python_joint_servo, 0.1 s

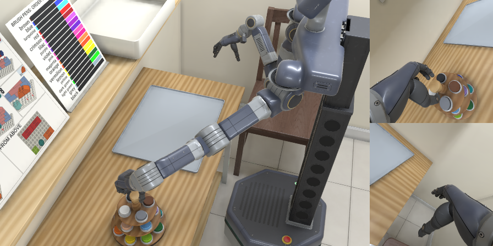R joints 6 13 33 119 16 -100 -33, 402 -341 118, 0 0 -100, 100 0 0, 96, tips 15 -12 123, 21 106 124, 4 106 125, -13 107 122, -28 104 102. L joints 49 76 31 30 7 -102 -87, 484 617 194, 0 0 -100, -86 50 0, 51, tips 15 -14 124, 24 -79 125, 6 -80 125, -10 -41 66, -21 -39 59. Torso joints 556. Base. Camera 63 1384 1357, 22 -68 -70, -95 -31 0
right.servo_j([0.097, 0.219, 0.577, 2.080, 0.284, -1.742, -0.570])
right.gripper.move(0.096)
right.move_thumb(0.015, -0.012, 0.123)
right.move_index(0.021, 0.106, 0.124)
right.move_middle(0.004, 0.106, 0.125)
right.move_ring(-0.013, 0.107, 0.122)
right.move_little(-0.028, 0.104, 0.102)
left.servo_j([0.857, 1.322, 0.542, 0.523, 0.123, -1.783, -1.511])
left.gripper.move(0.051)
left.move_thumb(0.015, -0.014, 0.124)
left.move_index(0.024, -0.079, 0.125)
left.move_middle(0.006, -0.080, 0.125)
left.move_ring(-0.010, -0.041, 0.066)
left.move_little(-0.021, -0.039, 0.059)
torso.move(0.556)
base.move(0.000, 0.000, 0.000)

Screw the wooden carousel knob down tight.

right.servo_j([0.098, 0.219, 0.577, 2.079, 0.285, -1.742, -0.571])
left.servo_j([0.814, 1.289, 0.552, 0.714, 0.123, -1.874, -1.423])
left.gripper.move(0.060)
left.move_thumb(0.015, -0.009, 0.124)
left.move_index(0.023, -0.084, 0.125)
left.move_middle(0.006, -0.084, 0.125)
